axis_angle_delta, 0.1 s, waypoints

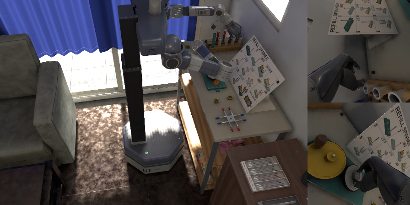R 431 2 858, 2 -25 -97, 100 0 2, 12, tips 15 28 124, 15 65 125, 7 45 63, -10 43 56, -22 42 51. L 645 242 947, 40 23 -89, -51 86 0, 20, tips 15 -23 125, 15 -72 125, 6 -44 74, -10 -40 66, -21 -39 60. Base. Camera -152 -1248 2069, 9 65 -75, 99 -15 -2

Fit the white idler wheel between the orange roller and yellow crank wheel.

right position: 0.0 0.0 -0.3; gripper: 0.0; thumb: 0.2 1.9 -0.6; index: 0.4 -2.0 -0.7; middle: 0.0 0.0 0.0; ring: 0.0 -0.1 -0.1; little: 0.1 -0.1 0.0
left position: 0.0 -0.1 0.0; rotation: -0.74 0.28 0.61 0.1; gripper: 1.9; thumb: 0.0 0.1 0.0; index: 0.0 -0.1 0.0; middle: 0.0 -0.1 -0.1; ring: 0.0 0.0 -0.1; little: -0.1 0.0 0.0
base: 0.1 0.0 0.0
